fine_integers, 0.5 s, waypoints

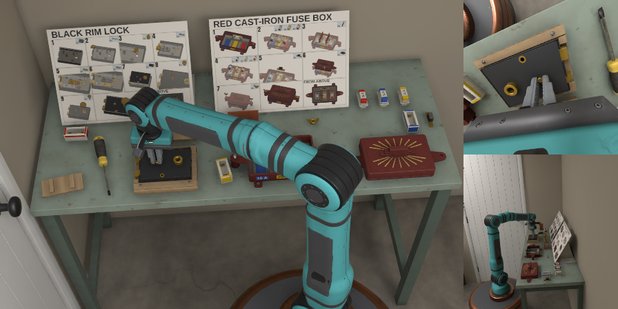R 234 547 62, 1 0 -100, -24 97 0, 9. Camera -770 -70 1521, 58 22 -78, 31 -95 -4
23381,54672,6178,-3794,31117,64,935

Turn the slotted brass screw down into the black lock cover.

23057,54441,6143,15046,27624,-106,0
